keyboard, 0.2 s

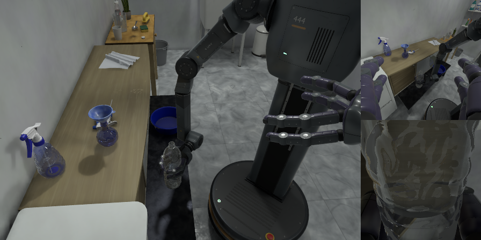R -68 956 716, -56 0 -83, 83 0 -56, 22, tips 22 -24 174, 22 17 172, -22 17 173, -22 -16 172. L 249 337 431, -68 32 66, 68 -8 73, 151, tips 22 88 176, 22 -88 176, -22 -88 176, -22 88 176. Camera 1616, 0 66 75, 100 0 0

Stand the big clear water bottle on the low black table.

R> f11 x15 index 0 1 1 ring 0 2 0 L> d1 f12
